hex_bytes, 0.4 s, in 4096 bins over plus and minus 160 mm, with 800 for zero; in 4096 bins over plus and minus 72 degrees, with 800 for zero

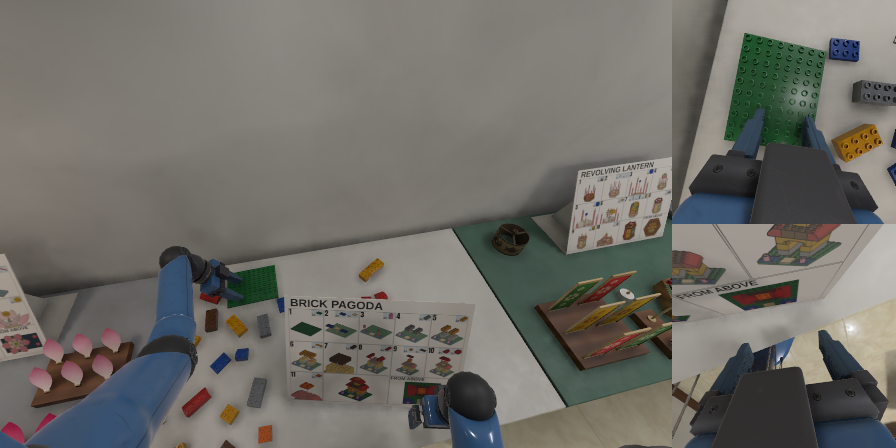R 221 773 122, 0 100 0, 100 0 -3, 94. L -316 825 486, 48 87 13, 25 0 -97, 54. Base. Camera 852, 0 73 68, 100 0 0

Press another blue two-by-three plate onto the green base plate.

8008008008008008000009A687C6CF80C7956A6B33800800800
